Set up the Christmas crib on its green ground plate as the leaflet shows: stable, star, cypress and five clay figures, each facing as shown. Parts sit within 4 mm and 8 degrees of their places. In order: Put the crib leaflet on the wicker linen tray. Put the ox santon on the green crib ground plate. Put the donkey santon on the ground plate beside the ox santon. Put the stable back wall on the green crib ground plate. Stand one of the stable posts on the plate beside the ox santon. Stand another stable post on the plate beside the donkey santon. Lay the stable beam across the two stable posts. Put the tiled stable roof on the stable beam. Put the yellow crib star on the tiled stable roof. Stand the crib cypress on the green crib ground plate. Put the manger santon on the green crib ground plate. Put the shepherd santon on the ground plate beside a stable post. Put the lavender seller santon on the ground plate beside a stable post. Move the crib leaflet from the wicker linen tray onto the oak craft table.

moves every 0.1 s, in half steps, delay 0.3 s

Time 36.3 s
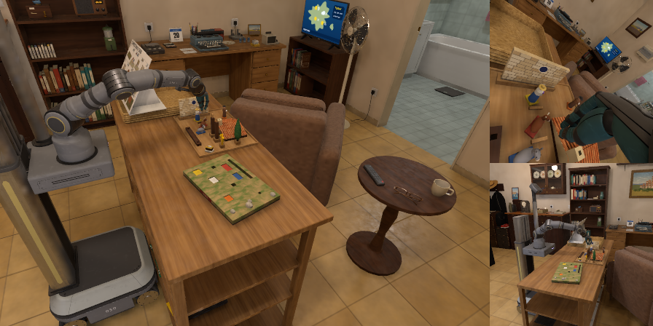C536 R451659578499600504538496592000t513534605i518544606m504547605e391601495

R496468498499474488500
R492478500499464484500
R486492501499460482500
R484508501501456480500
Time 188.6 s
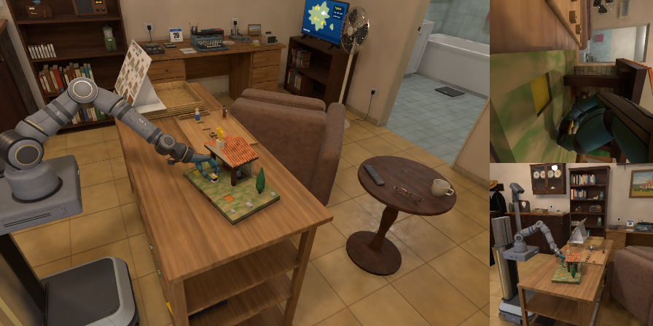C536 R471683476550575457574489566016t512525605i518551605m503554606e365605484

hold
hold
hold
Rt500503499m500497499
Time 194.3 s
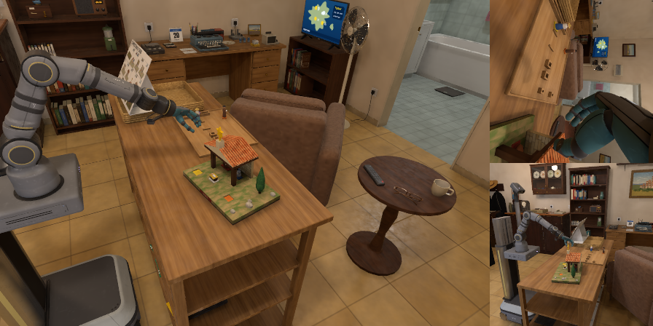C536 R452648510565573478536495593032t513517605i518562605m503562605e352577461

B527557501
B527558500
B526557500
B524553500
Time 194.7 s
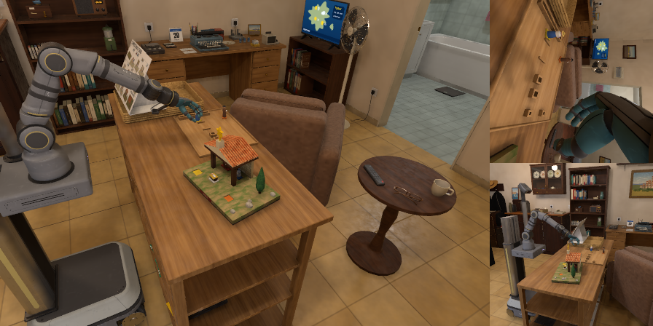C536 R451648534565573478536495593032t513517605i518562605m503562605e352577482

B522547500
B518539500
B513529501
B508517500
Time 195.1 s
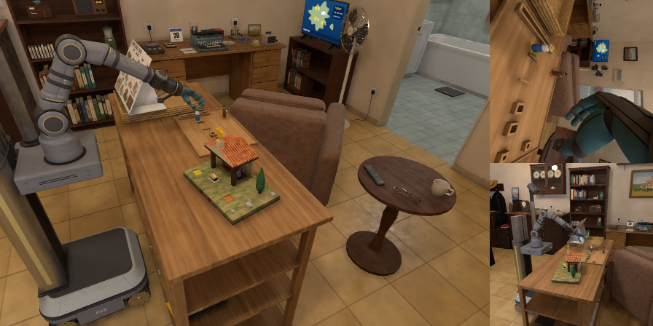C536 R450648561565573478536496593032t513517605i518562605m503562605e351577509

B505506500
B508501500
B513499500
B512499500
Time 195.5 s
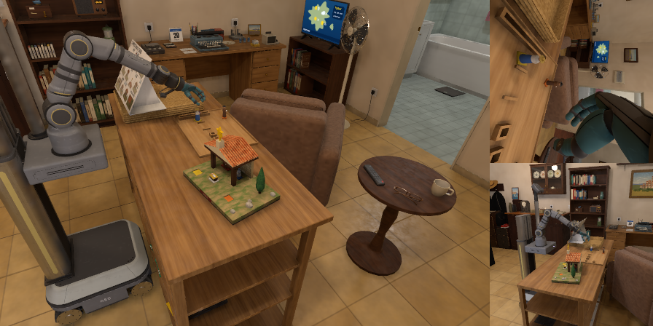C536 R450648573565573478536496593032t513517605i518562605m503562605e350577524

hold
hold
hold
hold
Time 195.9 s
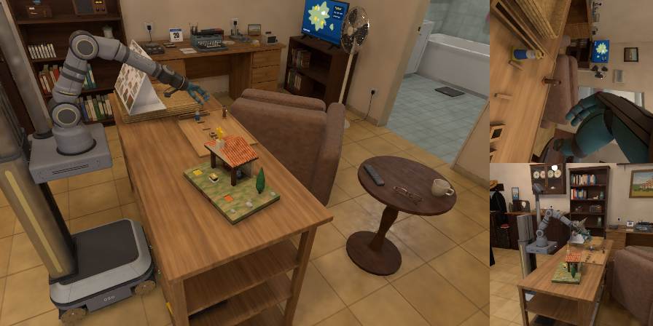C536 R454649574565573478536496593032t513517605i518562605m503562605e354577526

hold
R500502500
R500514500e500516500
R500532500e500534500
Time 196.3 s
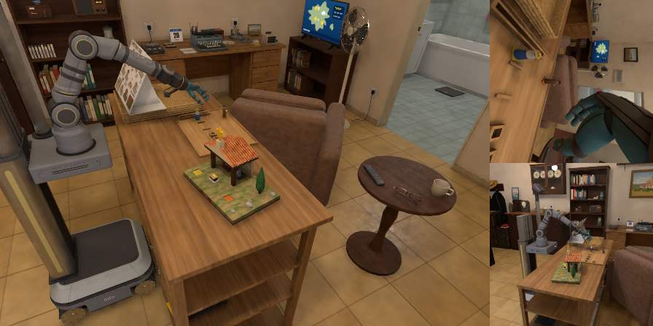C536 R453648574565573478536495593032t513517605i518562605m503562605e354577526

R502552498e498550504
R500566498e497560514
R500570500e495562516
R500566500e497562512
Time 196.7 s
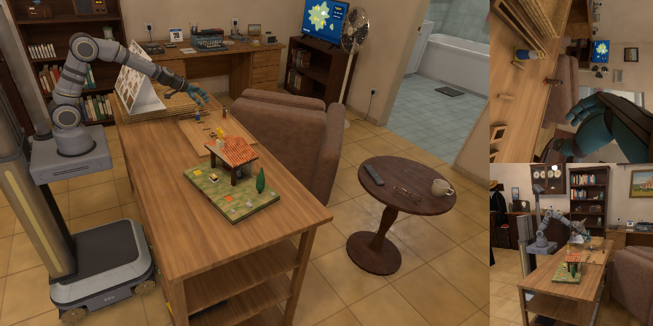C536 R453651574565573478536496593032t513517605i518562605m503562605e354579526

R500556500e500558500
R500544498e505552482
hold
R502510498
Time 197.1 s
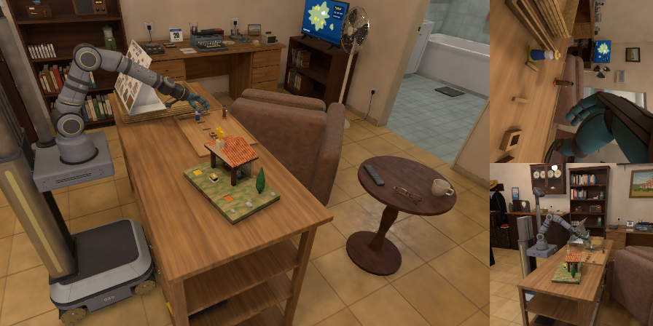C536 R453662574565573478536495593032t513517605i518562605m503562605e354589528

hold
hold
hold
R503498514500498500500
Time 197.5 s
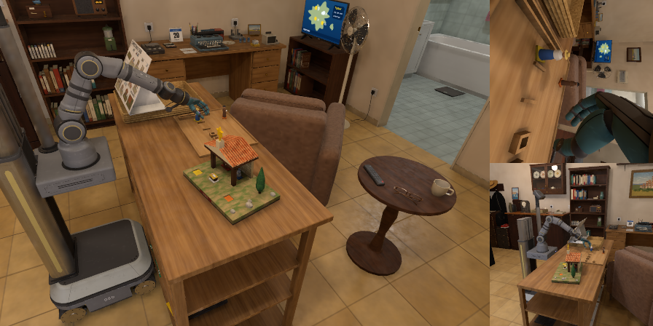C536 R453666574565573478536495593032t513517605i518562605m503562605e354595526

R504494532500494500500
R506486558498488498500
R509476578498482498500
R510464596496476496500
R513456607498470496500
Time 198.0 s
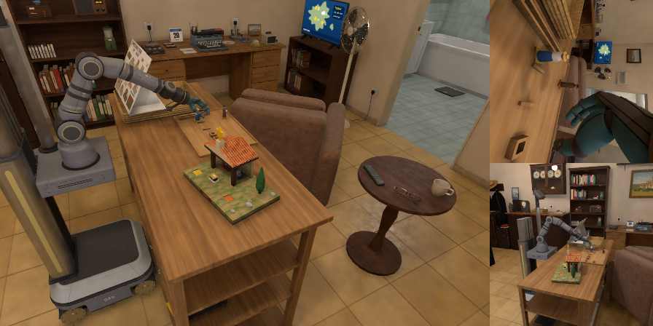C536 R454666577566573479534496594032t513517605i518562605m503562605e355596525

R513466617498466496500
R516488621498464496500
R517522615498466496500
R522550601498468496500
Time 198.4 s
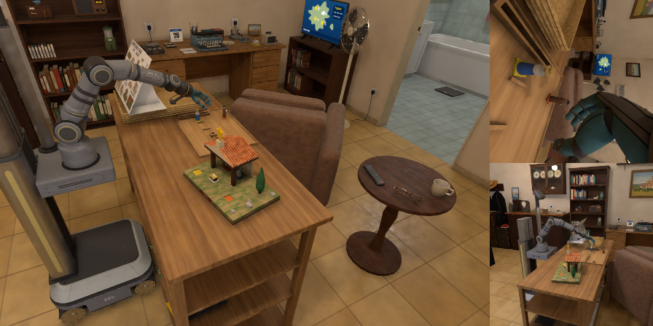C536 R455661592569571486522498598032t513517605i518562605m503562605e363599523

R529564576498472496500
R533566554500478496500
R534556532500484496500
R531542516500488496500
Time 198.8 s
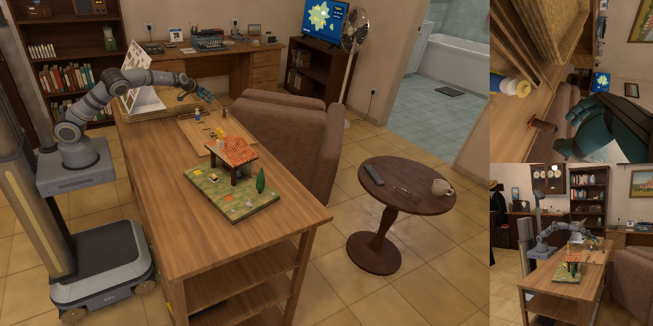C536 R458664610572570498504499600032t513517605i518562605m503562605e375611526

R522526507500492498500
hold
hold
hold
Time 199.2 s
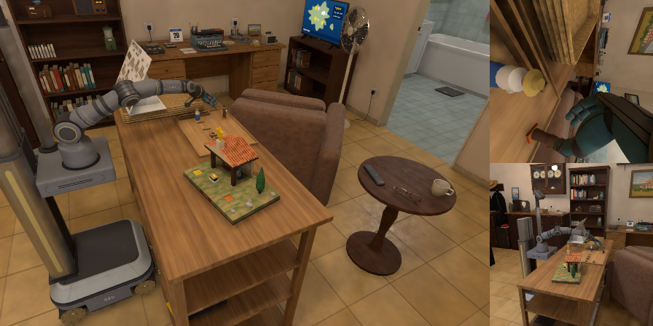C536 R464672616573568503495500600032t513517605i518562605m503562605e383623529

hold
hold
R508506500
R516514501500502500500
R526524502
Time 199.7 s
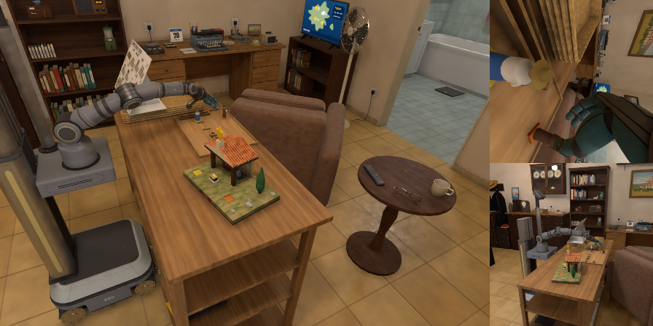C536 R465673616573568505494500600032t513517605i518562605m503562605e384626529

R534532502
R536532502
R534530500
R528526500
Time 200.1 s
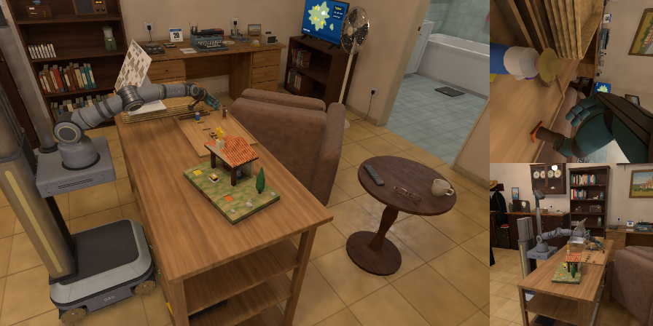C536 R467676617573568504494500600032t513517605i518562605m503562605e385629530

R524522499
R518516499
R512510499
R506504500
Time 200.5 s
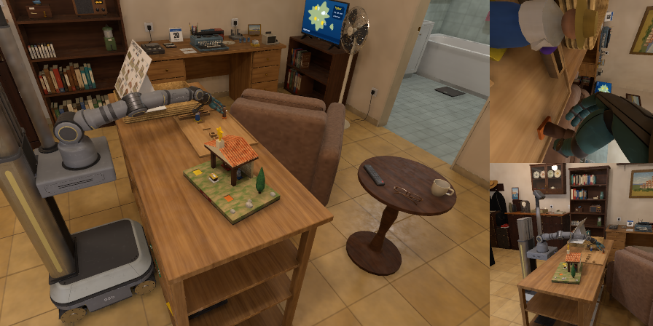C536 R472681617573569504494500600032t513517605i518562605m503562605e387637533

hold
R502500498
Rt500504500i500498500m500498500
Rt500506500i500495500m500495500
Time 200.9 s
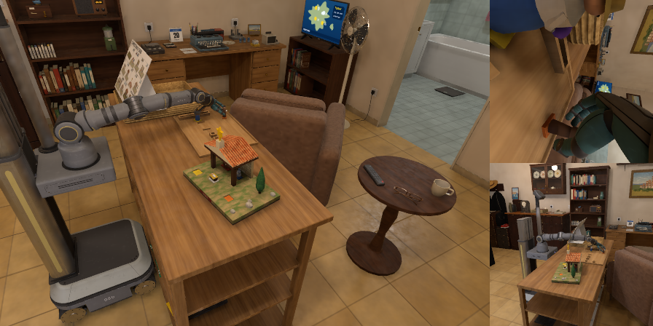C536 R474682617573568504494500600032t513517605i518562605m503562605e387641535

Rt500506500
Rt500505500i500495500m500495500
Rt500505500i500495500m500495500
Rt500505500i500495500m500495500
Rt500505500i500495500m500495500
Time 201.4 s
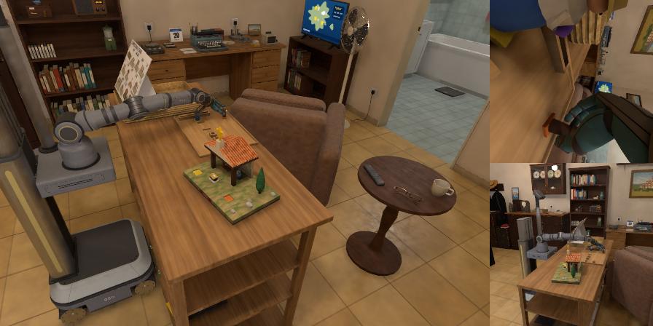C536 R474683617573568504494500600023t513522605i518558605m503557605e387642536

Ri500495500m500495500
Rt500500499i500500499m500495500
Rt500506498i500497499m500499499
Rt500507498m500501499
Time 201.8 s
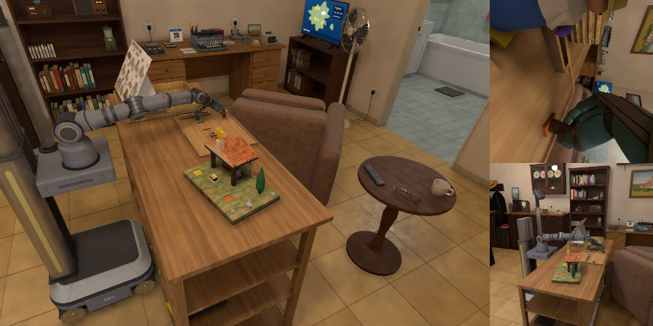C536 R474682617573568504494500600013t513526605i518553606m503552605e387642536

hold
Rm501499499
Rm501498499
hold
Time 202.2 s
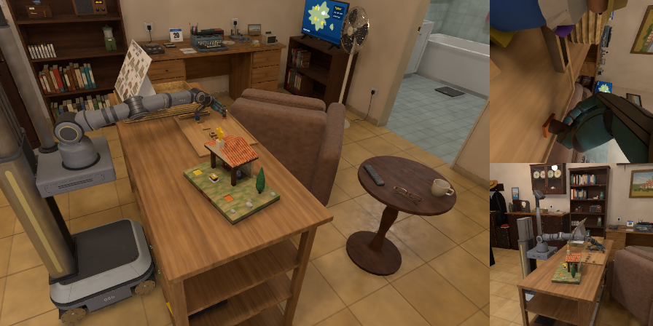C536 R474682617573568504494500600013t513527605i518552605m503552605e387642536

hold
R498488498500502500500
R494476496500504500500
R487462491500512500500
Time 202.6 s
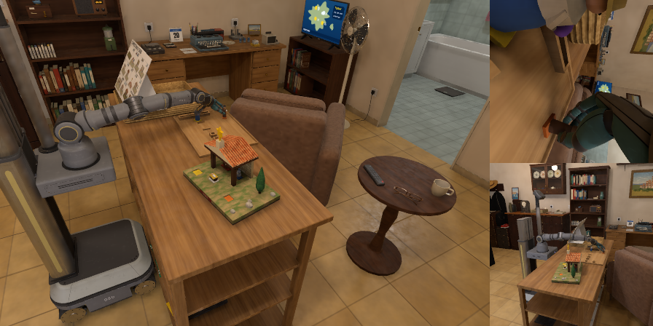C536 R474682617573568504494500600012t513527605i518553605m504552605e387641536

R485456485502520500500
R489454479502530500500
R492456474500538502500
R490464465500546502500t501505499
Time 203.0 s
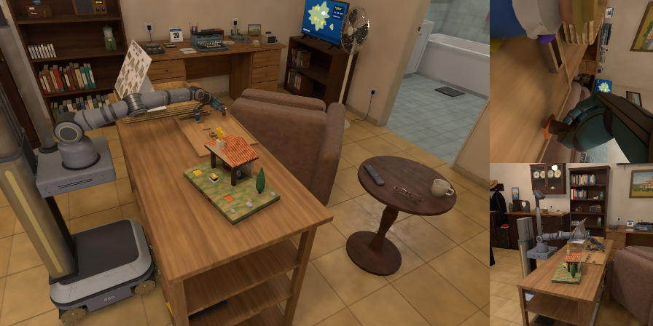C536 R473679616573568501498500600012t513528605i518553606m504552605e386638535

R483474455502550502500
R479484445502552502500e449432519
R476488439502552502500
R476492439502552502500
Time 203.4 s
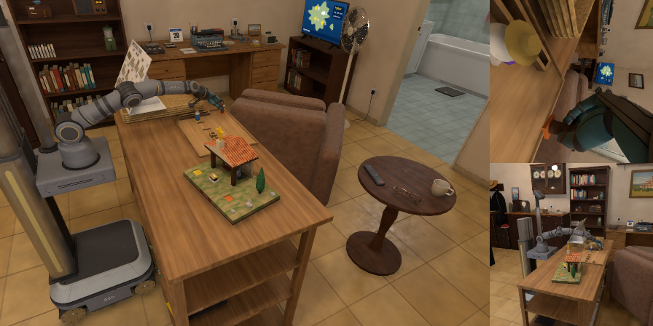C536 R471673612571569487518500598012t513528605i518553606m504552605e382627536

R474494441502552500500
R474500441502550500500
R477508445502548500500
R481522457502544500500
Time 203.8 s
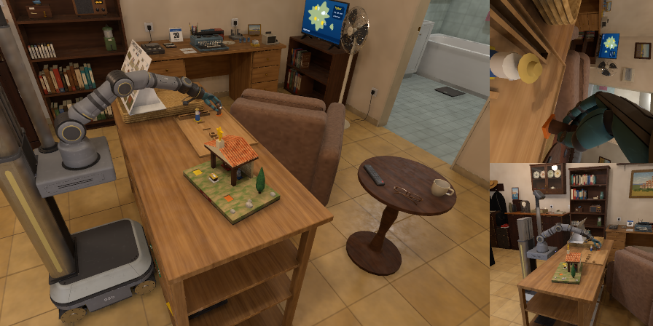C536 R467672602565570469544499590012t513528605i518553606m504552605e374617539

R486534471502538500500
R493538482502530500500
R497534490500522500500
R500522496
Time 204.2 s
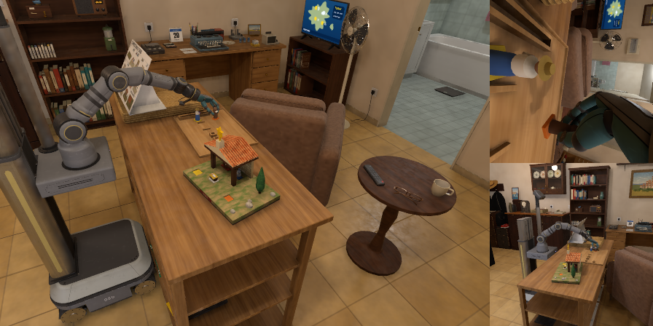C536 R463673594555570454565498576012t513528605i518553606m504552605e369613542

hold
hold
hold
hold
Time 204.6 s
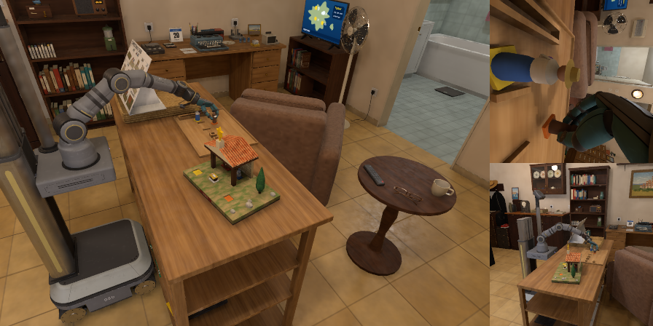C536 R463678592549570448574498568012t513528605i518553606m504552605e369617545

R500498498506500508500
R500498498511502513500
R500504498511502511500
R500512498
R500518498504500504500
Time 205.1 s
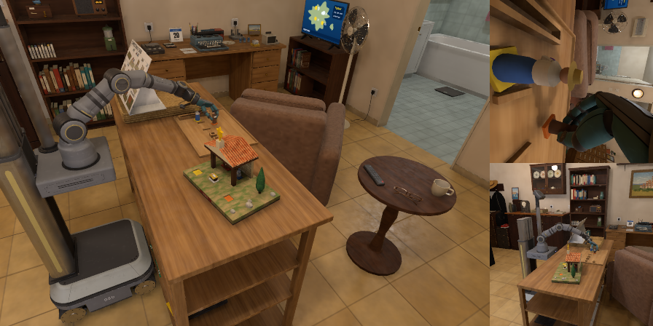C536 R463679592548571449574498567012t513528605i518553606m504552605e369617546

R500516498
R500512498
R500508500
R500506500
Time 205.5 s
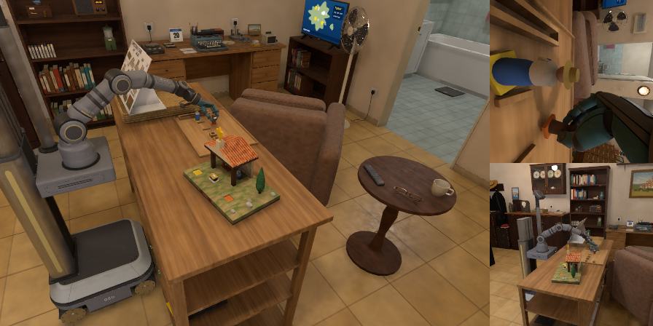C536 R462680592544575451575499566012t513528605i518553606m504552605e370617544

hold
hold
Rt501503499
Rt500501500i500499500m500499500
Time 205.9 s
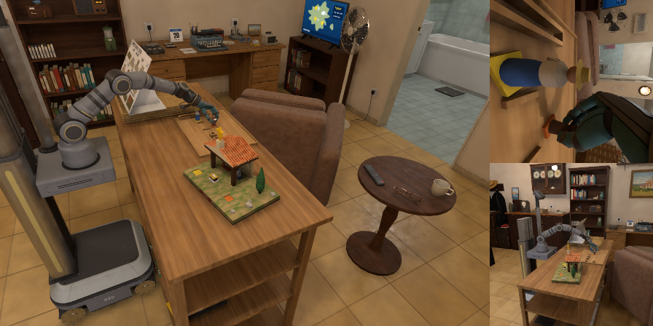C536 R462682592544576452575499567012t513528605i518553606m504552605e370618545

Rt500499500i500501500m500501500
Rt500499500i500502500m500502500
Rt500498500i500502500m500503500
Rt500498500i500503500m500503500
Rt500494500i500505500m500506500
Rt500493500i500505500
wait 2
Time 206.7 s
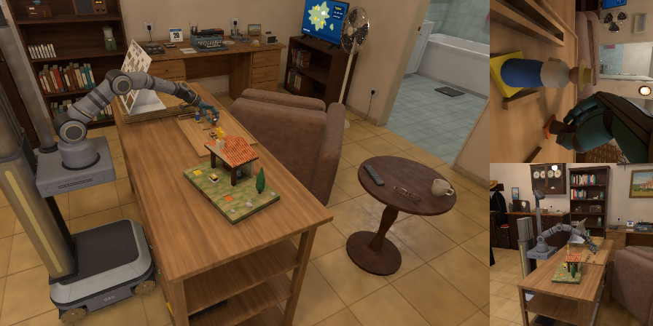C536 R462683592544576452575499567018t513525605i518555606m504555605e370618545

hold
hold
hold
hold
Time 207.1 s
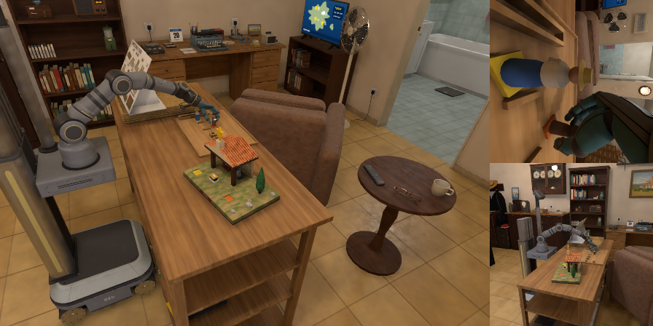C536 R462683592544576452575499567029t513518605i518560606m504560605e370618545

R494488504502500500500
R489478511504500500500
R487470511514500501500
R489468509526500504500
R492466504537502508500
R494464502545502509500i500501499m500501500
R498462498549502511500t500498499i500502499m500502500
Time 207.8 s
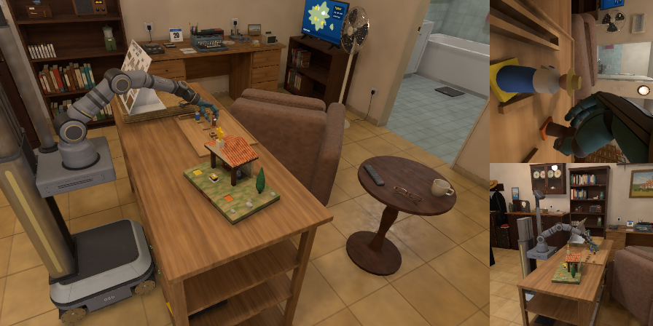C536 R461680594544577454575497567029t513518605i518560606m504560605e369616544

R500462494549502515500i500502500
R503464492549504519500t500499500
R505466490547504521500
R507468490546504523500
